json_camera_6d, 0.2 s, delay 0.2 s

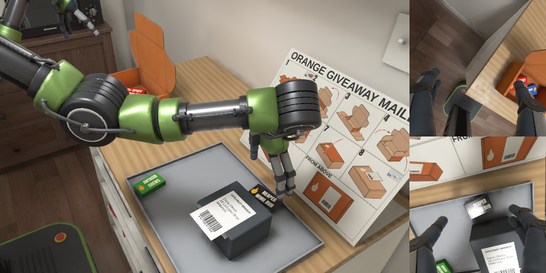R 142 80 742, 8 76 65, 40 57 -72, 110, tips 0 -64 145, 12 63 147, -12 64 147. L -442 -372 1186, 26 66 71, 87 16 -46, 126, tips 0 76 146, 12 -74 147, -12 -74 147. Base. Camera 624, 1 -79 -62
{"right": {"position": [0.142, 0.080, 0.742], "rotation": [0.914, -0.317, 0.252, 0.396, 0.573, -0.718], "gripper": 0.110, "thumb": [0.000, -0.064, 0.145], "index": [0.012, 0.063, 0.147], "middle": [-0.012, 0.064, 0.147]}, "left": {"position": [-0.442, -0.372, 1.186], "rotation": [0.415, -0.737, 0.534, 0.873, 0.157, -0.462], "gripper": 0.126, "thumb": [0.000, 0.076, 0.146], "index": [0.012, -0.074, 0.147], "middle": [-0.012, -0.074, 0.147]}, "base": [0.000, 0.000, 0.000]}

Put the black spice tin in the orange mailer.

{"right": {"position": [0.141, 0.117, 0.771], "rotation": [0.864, -0.381, 0.329, 0.496, 0.538, -0.682], "gripper": 0.096, "thumb": [0.000, -0.052, 0.147], "index": [0.012, 0.055, 0.148], "middle": [-0.012, 0.056, 0.148]}, "left": {"position": [-0.442, -0.371, 1.187], "rotation": [0.415, -0.737, 0.534, 0.873, 0.157, -0.462], "gripper": 0.126, "thumb": [0.000, 0.076, 0.146], "index": [0.012, -0.074, 0.147], "middle": [-0.012, -0.074, 0.146]}, "base": [0.000, 0.000, 0.000]}
